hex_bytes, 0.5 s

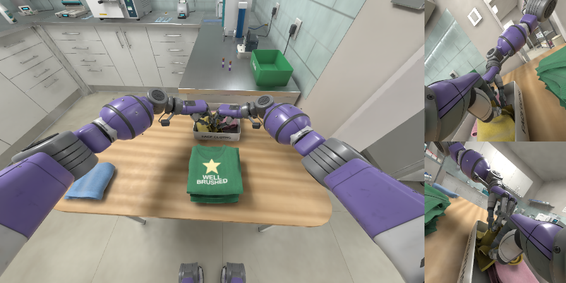R 20 463 461, -45 89 6, -84 -45 30, 0, tips 15 37 123, 17 54 125, 7 45 63, -10 43 56. L -18 430 446, 42 90 11, -87 44 -23, 0, tips 15 -39 123, 16 -56 125, 7 -45 62, -10 -43 56. Base. Head 0 52. Camera 1311, 0 78 62, 100 0 0

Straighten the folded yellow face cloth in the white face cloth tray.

7F17A57CB881810818FFF800800800800800800800800800800800800800800800800800800FFE800800800800800800800800800800800800800800800800800
